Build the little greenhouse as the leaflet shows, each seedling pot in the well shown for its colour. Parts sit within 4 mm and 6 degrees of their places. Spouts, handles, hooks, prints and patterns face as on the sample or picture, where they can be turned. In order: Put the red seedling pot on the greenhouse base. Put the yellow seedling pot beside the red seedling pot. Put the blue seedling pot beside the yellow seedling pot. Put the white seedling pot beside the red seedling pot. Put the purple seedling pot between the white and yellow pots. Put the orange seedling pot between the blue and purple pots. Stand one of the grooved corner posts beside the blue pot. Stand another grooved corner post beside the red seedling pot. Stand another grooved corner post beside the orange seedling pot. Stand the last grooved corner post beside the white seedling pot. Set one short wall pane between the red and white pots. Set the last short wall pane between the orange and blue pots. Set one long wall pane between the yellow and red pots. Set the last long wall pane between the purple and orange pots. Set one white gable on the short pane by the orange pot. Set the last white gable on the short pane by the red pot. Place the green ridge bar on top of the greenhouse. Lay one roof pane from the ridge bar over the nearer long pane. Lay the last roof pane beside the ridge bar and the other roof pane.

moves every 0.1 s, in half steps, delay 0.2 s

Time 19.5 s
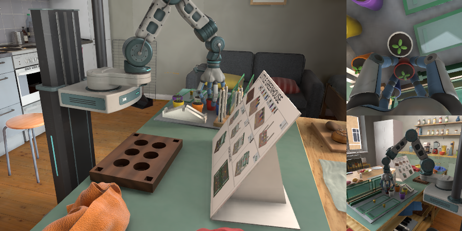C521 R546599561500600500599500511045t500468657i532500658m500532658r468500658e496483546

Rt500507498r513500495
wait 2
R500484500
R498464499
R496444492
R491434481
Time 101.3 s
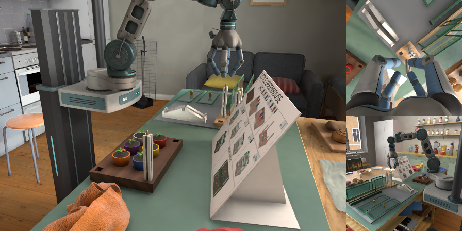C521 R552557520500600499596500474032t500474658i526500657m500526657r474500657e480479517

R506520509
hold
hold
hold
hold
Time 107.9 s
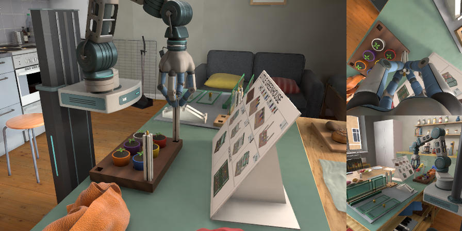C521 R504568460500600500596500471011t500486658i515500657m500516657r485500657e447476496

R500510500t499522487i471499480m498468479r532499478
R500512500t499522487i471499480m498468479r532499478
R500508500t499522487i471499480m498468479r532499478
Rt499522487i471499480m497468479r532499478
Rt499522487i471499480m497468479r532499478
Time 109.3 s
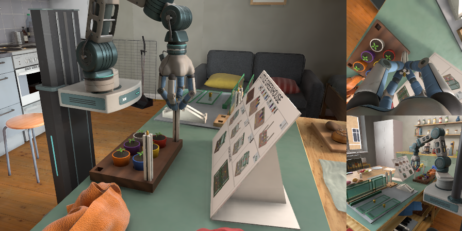C521 R504571461500600499596499471011t500486657i515500656m500516657r485500657e448476496

R500530503t499527483i464499472m497462472r539499470
R499528502t499527483m497462472
R500522500t499527483m497462472
R500520500t500528482i465500473m500461471r538500471
hold
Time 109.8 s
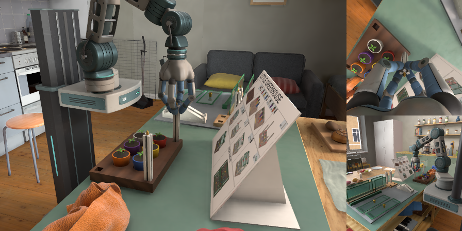C521 R504575461500600497596499471011t500486657i515500656m500516657r485500657e449476496

hold
R500510500
R500502500t500521487i472500481m500469480r530500480
R500500500t500508497i490500495m500489495r511500495
Rt500499500i501500500m500501500r499500500
Rt500497500i503500500m500503500r497500500
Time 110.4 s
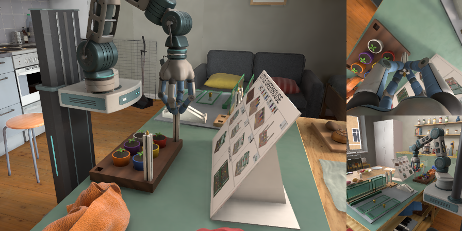C521 R504575461500600497596499471011t500486657i515500656m500516657r485500657e449476496

Rt500495499i504500499m500505499r495500499
Rt500490499i509500500m500508499r492500499
hold
Rt500495500i504500501m500503500r496500500
hold
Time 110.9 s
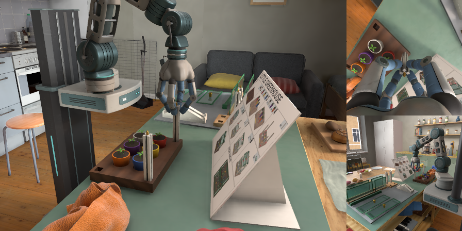C521 R504575461500600497596499471027t500478657i522500657m500523657r478500657e449476496

Rt500501500
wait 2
R500484500503500500500
R500468500506500499500
R502452501
R508444506t500499500i501500500m500501500r499500500
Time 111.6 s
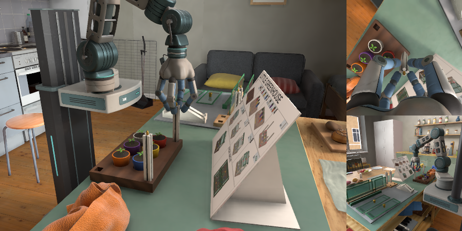C521 R504572461500600498596499471030t500475657i525500657m500525657r475500657e448476496

R527444520
R547452534502498501500e515502506
R568464550
R581474559
R590484566
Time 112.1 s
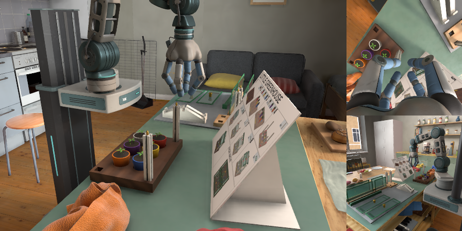C521 R511559466500600500596500472032t500475657i525500657m500525657r474500657e448475499

R590490566
R589492565500498500500
R587492567
R589494568
R587494567501498498500
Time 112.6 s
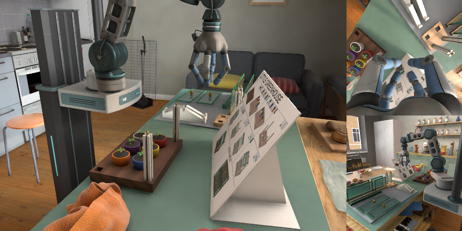C521 R534555483499600500596501472032t500475657i525500657m500526657r474500657e464477503

R589498565
R587504564
R576516558
R560528547498498499500
R537534527
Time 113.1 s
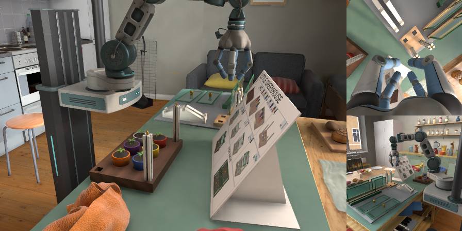C521 R557555501499600501596501473032t500475657i525500657m500526657r474500657e484483510

R519532511
R506520502
hold
hold
hold
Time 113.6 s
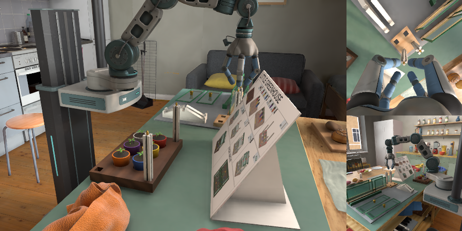C521 R564562506500600500597500474032t500475657i525500657m500526657r474500657e493487513

R497512500
R497528500
R499544502
R499552502
R500546500
R498532499e502512491
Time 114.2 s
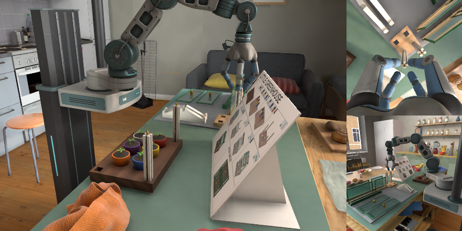C521 R563566506500600500597500474032t500475657i525500657m500526657r474500657e493488513

R498516499e499510492
Re500502497
R502500501
Rt500504500i495500500m500496500r504500500
hold
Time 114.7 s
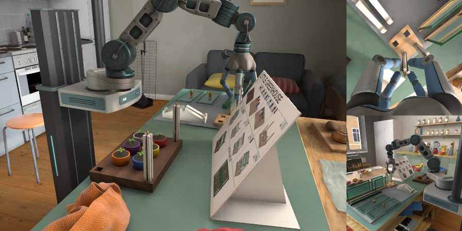C521 R563574506500600500597500474032t500475657i525500657m500526657r474500657e494490512

Rt500504500i495500500r504500500
Rt500504500i495500500m500496500r504500500
Rt500504500i495500500m500496500r504500500
Rt500504500i495500500m500496500r504500500
Rt500504500i495500500m500496500r504500500
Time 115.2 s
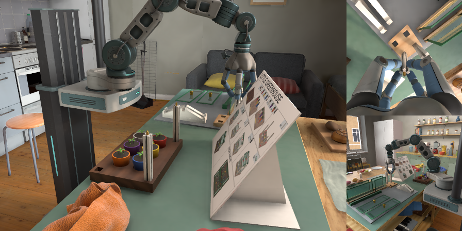C521 R563574506500600500597500474024t500479657i521500657m500522657r478500657e494490512

Rt500504500i495500500m500496500r504500500
Rt500501500i498500499m500499500r501500500
Rt500507496i487500493m500488494r513500494
Rt500515491i475500484m500476486r524500485
Rt500520487i468500477m500469479r532500478
Rt500519488i469500478r530500479
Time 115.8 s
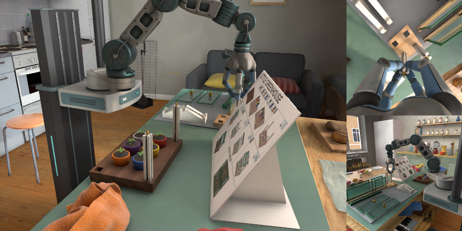C521 R563574506500600500597500474016t500483658i516500658m500518658r482500658e494490512

Rm500471481r529500481
Ri470500479
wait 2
R500484500
R500470500
R500458500
R497456498
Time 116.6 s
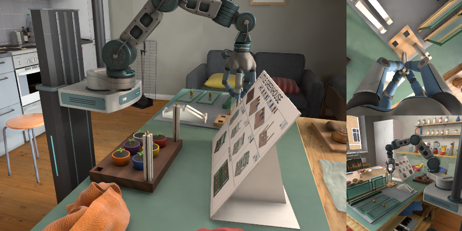C521 R563574506500600500597500474012t500485656i514500657m500516656r484500657e494489512

R490452490
R479452477
R460458456500502500500
R443464436
R430470423
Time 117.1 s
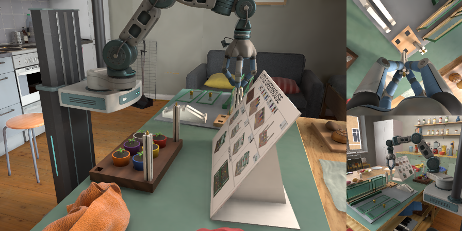C521 R561562504500600500597500474012t500485656i514500657m500516656r484500657e490486512

R423476419
R423482416
R424486414
R424488414
R423488416
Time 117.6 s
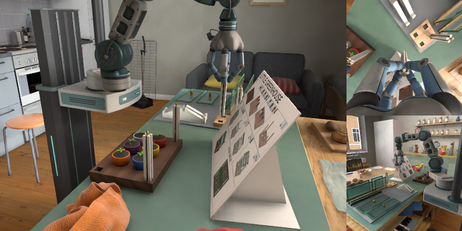C521 R544554485501600500596499473012t500485656i514500657m500516656r484500657e474480504

R420488416500502500500e444496469
R419490418
R415492420
R415492423500502503500
R414492424
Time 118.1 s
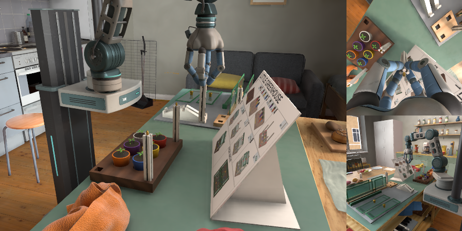C521 R523552462501600500596499472012t500485656i514500657m500516656r484500657e459478496

R413492426t500518490i469500479
R409494431
R407494434
R403496436
R401496439500502500500
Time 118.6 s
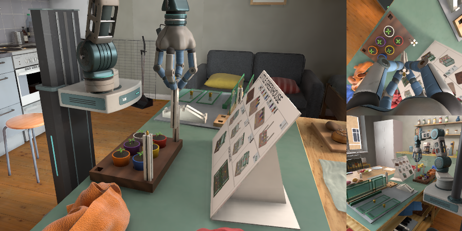C521 R500550443500600501596500472012t500485656i514500657m500516656r484500657e447477491

R401498442
R400500444
R403508446
R406514449497502500500e458506479
R419524455
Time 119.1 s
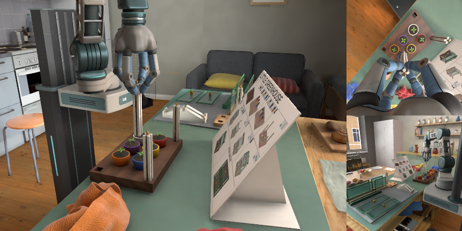C521 R474549427500600501596500471012t500485656i514500657m500516656r484500657e435477487

R430534461
R447548471
R461558479
R477552488
R489540495
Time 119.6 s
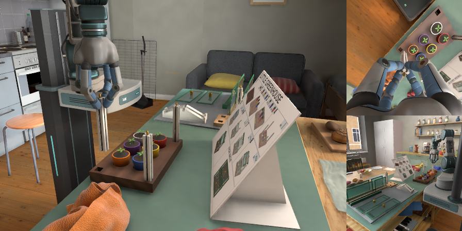C521 R454557416500600500595500470012t500485656i514500657m500516656r484500657e426479481

R498522499
hold
hold
hold
R500508503
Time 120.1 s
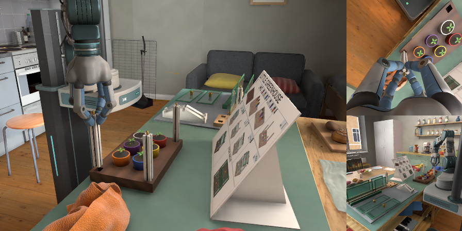C521 R451566414500600500595500470012t500485656i514500657m500516656r484500657e426480479

R501514506
R500514503t500517490m501471480r529500480
R500510500
R500508500
R500506500
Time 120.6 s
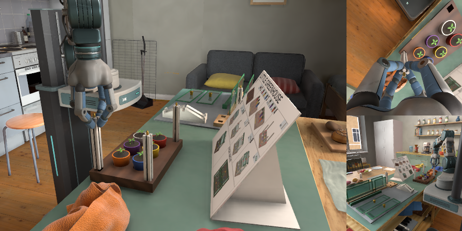C521 R451568415500600500595500470012t500485656i514500657m500516656r484500656e426480479

R500508500
R500512500
hold
hold
hold
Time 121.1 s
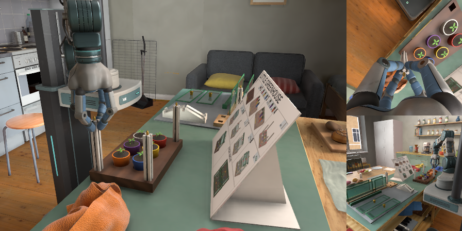C521 R451570415500600500595500470012t500485656i514500657m500516656r484500656e426480478

R499510502t500521487i464499472m501466475r534499475
R499516502t500522487i463499471m501465474r535499474
R499520502501500498500t500522486i462499470m501465473r536499473
R497522500m501465473
R497528500m501465473
R500530500
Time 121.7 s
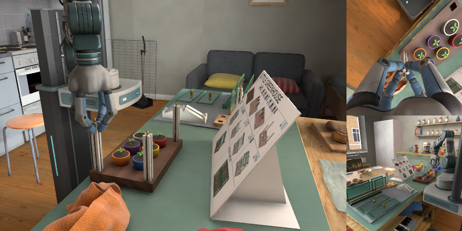C521 R451572415501600500595499470011t500485656i514500657m500515656r484500656e426480478

R500528500
R500524500
R499520502t500523485i463500472m500465474
hold
hold
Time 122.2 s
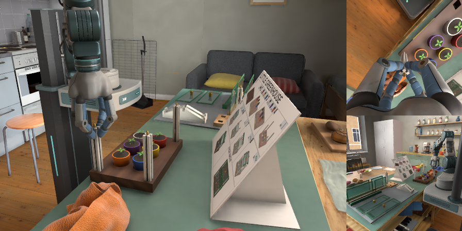C521 R451575415501600499595499470011t500485656i514500657m500515656r484500656e426481477

R499508502
R499500502t500518489i471500480m500472481r528500481
R500500500t500506497i489500495m500490495r510500495
Rt500499500i501500500m500501500r499500500
Rt500497500i503500500m500503500r497500500
Rt500495500i505500500m500505500r496500500
Rt500493500i508500499m500506500r494500500
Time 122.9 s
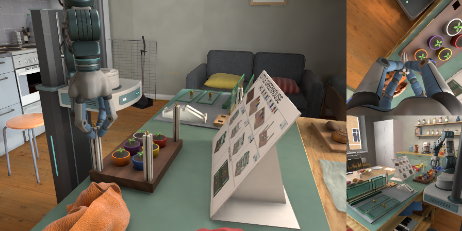C521 R450575415501600500595499470015t500483656i516500658m500517657r482500657e426481477

Rt500494501i508500500m500506501
Ri505500500r496500501
Rt500499501
hold
hold
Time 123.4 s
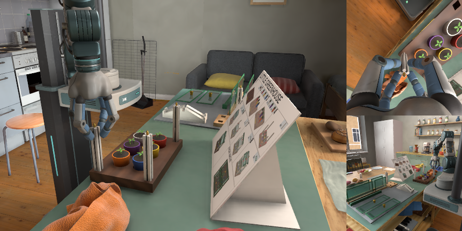C521 R450575415501600500595499470030t500476657i525500657m500524657r476500657e426481477

R500484500
R502466501500500503500
R503452502
R510446507t500499500i501500500m500501500r499500500
R525444523
R545446540
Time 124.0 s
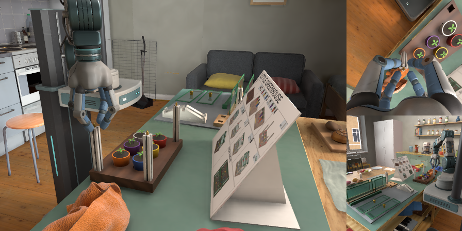C521 R451567415500600500595500470030t500476657i525500657m500524657r476500658e426480479

R565458557
R577470567e513488537
R582480570
R583484573
R584490574501498498500
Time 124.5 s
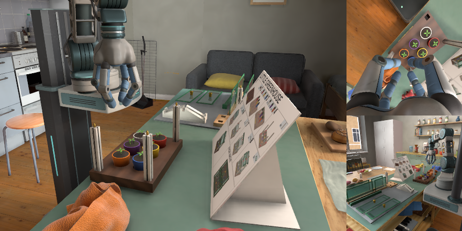C521 R464557426500600500595500470031t500475657i526500657m500525657r475500658e429476488

R586494573
R583494573
R584496574
R584496574
R583496573
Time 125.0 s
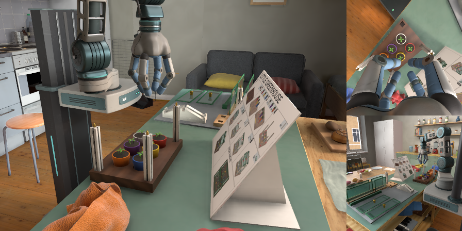C521 R488554447500600500596500471032t500475657i526500657m500525657r475500658e435474496

R583498573
R584498574
R584498574
R583498573
R583498573
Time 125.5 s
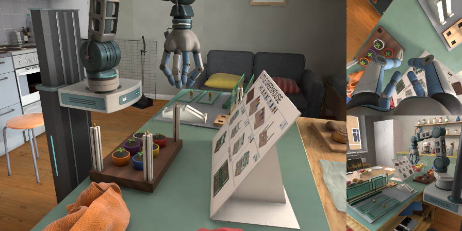C521 R510553467500600500596500471032t500475657i526500657m500525657r475500658e446474500

R584498574
R584500574
R582500575
R582500575e564516517
R583502573
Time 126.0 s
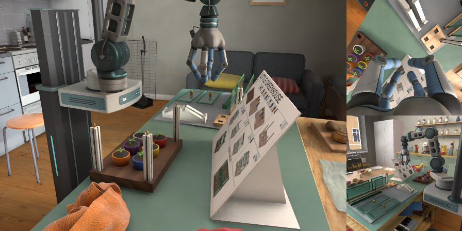C521 R531553486500600500596500471032t500475657i526500657m500525657r475500658e461476505

R583504573
R582506575
R582510575
R579514571
R571522565
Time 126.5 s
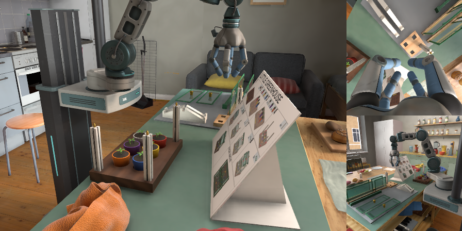C521 R553554506500600500596500471032t500475657i526500657m500525657r475500658e480480512

R560528554
R540532534
R521530518
R508518506501498498500
hold
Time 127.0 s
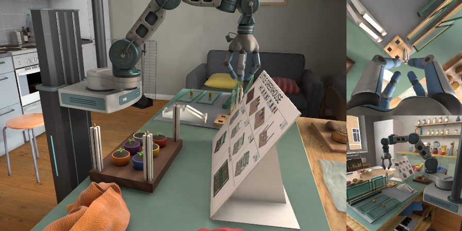C521 R568560520500600500596500471032t500475657i526500657m500525657r475500658e496487520

hold
hold
hold
R500514500500502500500
R499528502
